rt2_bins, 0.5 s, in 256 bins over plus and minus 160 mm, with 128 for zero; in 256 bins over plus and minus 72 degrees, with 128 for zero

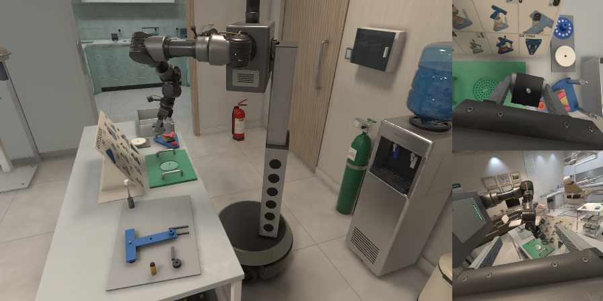R 434 -243 514, -2 100 -7, 100 2 -2, 110. L 502 157 175, 42 14 -90, 32 -95 0, 63. Base. Camera -125 1345 749, 19 -85 -48, -98 -22 0

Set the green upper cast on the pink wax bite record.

0 128 128 128 128 128 128 0 136 84 122 128 128 92 131 128 128 128
